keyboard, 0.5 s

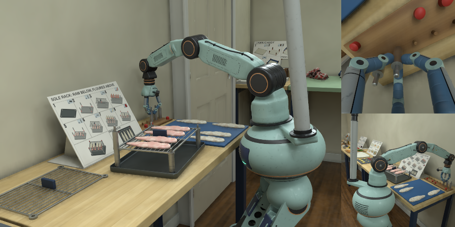R -123 432 1909, 0 100 0, -100 0 2, 14, tips 0 -17 145, 12 7 144, -12 7 144. Base. Camera 495, -1 23 97, 100 4 0

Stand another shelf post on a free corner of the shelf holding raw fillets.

> d6 r54 s41 x14
